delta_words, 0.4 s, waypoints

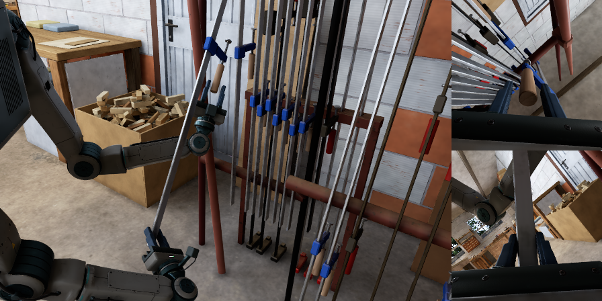R -189 673 761, -48 -21 85, 64 58 50, 29. L -23 335 1117, 23 -77 59, -92 -37 -12, 44. Camera 1406, 2 46 89, 100 -3 0

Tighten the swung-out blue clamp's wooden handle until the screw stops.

R left 1 up 1 near 2 tipaway 0 close 28 L right 1 up 6 away 2 close 40
